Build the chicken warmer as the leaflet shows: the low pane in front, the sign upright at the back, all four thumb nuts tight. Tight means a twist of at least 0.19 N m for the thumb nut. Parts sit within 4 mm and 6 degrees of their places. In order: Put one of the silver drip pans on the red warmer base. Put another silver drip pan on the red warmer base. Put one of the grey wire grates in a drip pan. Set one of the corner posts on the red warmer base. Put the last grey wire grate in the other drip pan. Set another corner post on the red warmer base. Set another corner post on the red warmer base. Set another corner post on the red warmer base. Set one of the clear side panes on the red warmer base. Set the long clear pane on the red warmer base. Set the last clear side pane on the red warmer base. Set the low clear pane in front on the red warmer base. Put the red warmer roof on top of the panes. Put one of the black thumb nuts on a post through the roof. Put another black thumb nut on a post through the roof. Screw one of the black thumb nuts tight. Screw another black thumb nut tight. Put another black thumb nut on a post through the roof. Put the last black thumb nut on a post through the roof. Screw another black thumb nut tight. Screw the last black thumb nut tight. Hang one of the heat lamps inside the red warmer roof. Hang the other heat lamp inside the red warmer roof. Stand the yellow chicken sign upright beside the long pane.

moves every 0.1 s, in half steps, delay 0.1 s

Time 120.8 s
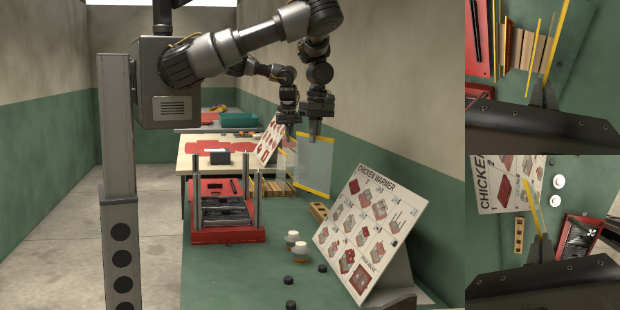C511 R568557592495600497412494453004e558462539 L568575729505600501599495510004e506488732

L511402441e508416470
L508404438e507424467
L502410436e503428466
L495416429e498432469
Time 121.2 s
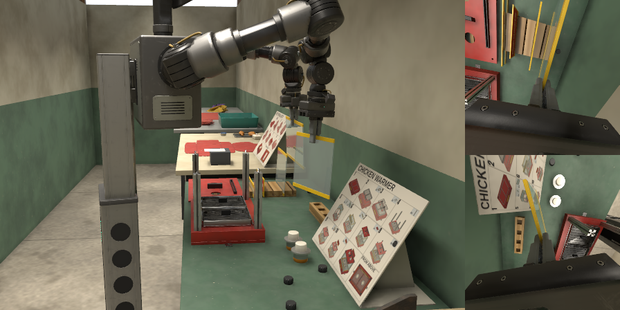C511 R568557592495600497412494453004e558462539 L570555715505600501599495510004e507472725

L483422425e491428471
L466434420e482432482
L450444417e479436485
L438458415500502503500e481450489
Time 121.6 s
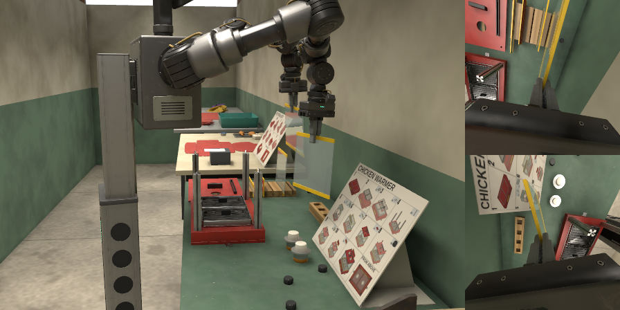C511 R568557592495600497412494453004e558462539 L564541699505600501599495510004e504457720

L433468416500502506500e486460485
L434478414e490458475
L438486410502500504500e495464469
L438490407502500504500e504476464
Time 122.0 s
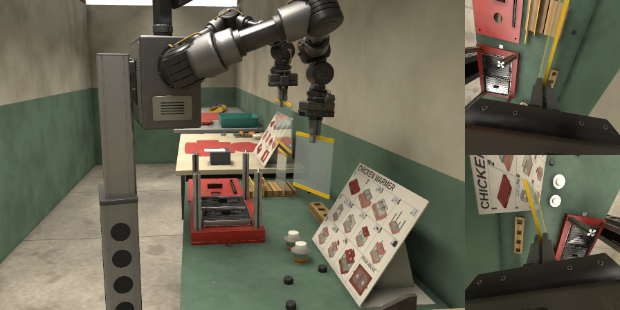C511 R568557592495600497412494453004e558462539 L550536680502600503600497510004e501449716

L439492405500500506500e511484462
L442494405e512486458
L442496402500502503500
L443496404
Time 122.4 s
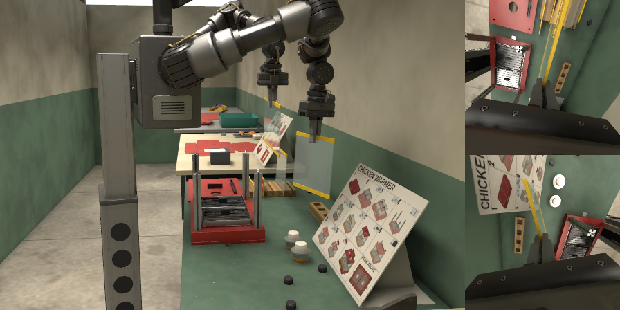C511 R568557592495600497412494453004e558462539 L537535660500600504600500509004e504445706

L443496404
L445498405
L448498410
L458498427
